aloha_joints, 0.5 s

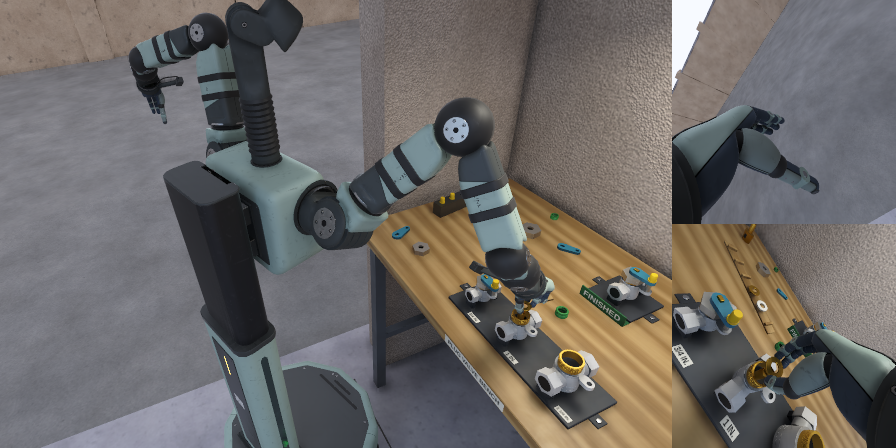R joints 153 31 -71 121 -53 -2 -55, 318 -502 107, 4 3 -100, 100 -8 4, 22, tips 13 22 104, 20 58 105, 5 56 105, -8 36 46. L joints 167 10 -115 111 -43 -23 -7, 75 629 319, 0 3 -100, -31 -95 -3, 81, tips 13 10 103, 18 -89 104, 3 -89 105, -11 -90 102. Torso joints 719. Base. Camera -384 -748 810, 52 63 -58, 74 -67 -7
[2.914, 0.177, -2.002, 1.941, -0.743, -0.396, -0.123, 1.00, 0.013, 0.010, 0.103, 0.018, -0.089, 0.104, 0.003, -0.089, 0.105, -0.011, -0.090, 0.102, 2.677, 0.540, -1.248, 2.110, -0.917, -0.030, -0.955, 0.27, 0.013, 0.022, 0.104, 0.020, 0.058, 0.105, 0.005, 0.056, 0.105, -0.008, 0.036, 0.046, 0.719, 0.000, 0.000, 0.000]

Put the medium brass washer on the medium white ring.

[2.914, 0.177, -2.002, 1.941, -0.743, -0.395, -0.123, 1.00, 0.013, 0.010, 0.103, 0.018, -0.089, 0.104, 0.003, -0.089, 0.105, -0.011, -0.090, 0.102, 2.680, 0.540, -1.258, 2.119, -0.920, -0.039, -0.960, 0.09, 0.014, 0.030, 0.102, 0.019, 0.054, 0.104, 0.005, 0.053, 0.104, -0.008, 0.036, 0.046, 0.719, 0.000, 0.000, 0.000]
